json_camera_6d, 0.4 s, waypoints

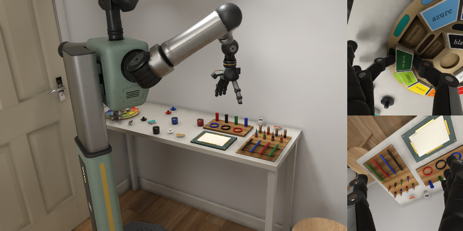R 266 -90 1569, 6 92 38, -48 -31 82, 126, tips 0 -75 145, 23 74 147, 0 74 147, -23 74 147. L -348 -8 2113, 7 93 35, 7 -35 93, 27, tips 0 21 144, 23 -82 143, 0 -23 147, -23 -86 142. Base. Camera 797, -6 -92 -38
{"right": {"position": [0.266, -0.090, 1.569], "rotation": [-0.875, 0.233, -0.424, -0.480, -0.306, 0.822], "gripper": 0.126, "thumb": [0.000, -0.075, 0.145], "index": [0.023, 0.074, 0.147], "middle": [0.000, 0.074, 0.147], "ring": [-0.023, 0.074, 0.147]}, "left": {"position": [-0.348, -0.008, 2.113], "rotation": [-0.996, 0.039, 0.086, 0.067, -0.354, 0.933], "gripper": 0.027, "thumb": [0.000, 0.021, 0.144], "index": [0.023, -0.082, 0.143], "middle": [0.000, -0.023, 0.147], "ring": [-0.023, -0.086, 0.142]}, "base": [0.000, 0.000, 0.000]}

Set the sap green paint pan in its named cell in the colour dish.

{"right": {"position": [0.266, -0.090, 1.569], "rotation": [-0.875, 0.232, -0.425, -0.480, -0.306, 0.822], "gripper": 0.126, "thumb": [0.000, -0.075, 0.145], "index": [0.023, 0.074, 0.147], "middle": [0.000, 0.074, 0.147], "ring": [-0.023, 0.074, 0.147]}, "left": {"position": [-0.348, -0.007, 2.113], "rotation": [-0.996, 0.039, 0.086, 0.067, -0.352, 0.934], "gripper": 0.041, "thumb": [0.000, 0.032, 0.145], "index": [0.023, -0.093, 0.137], "middle": [0.000, -0.029, 0.147], "ring": [-0.023, -0.095, 0.136]}, "base": [0.000, 0.000, 0.000]}
